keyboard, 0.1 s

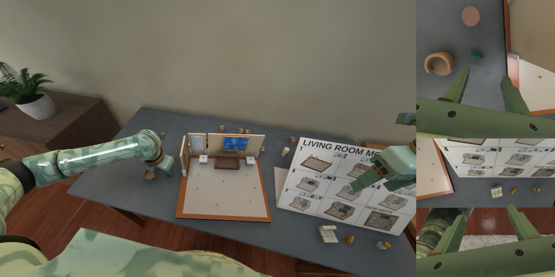R 386 330 145, 1 100 -1, 100 -1 0, 68. L -175 549 308, 6 99 14, 93 0 -37, 51. Base. Head 12 49. Camera 649, 0 75 66, 100 0 0

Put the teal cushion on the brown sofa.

L> a3 f10 w4
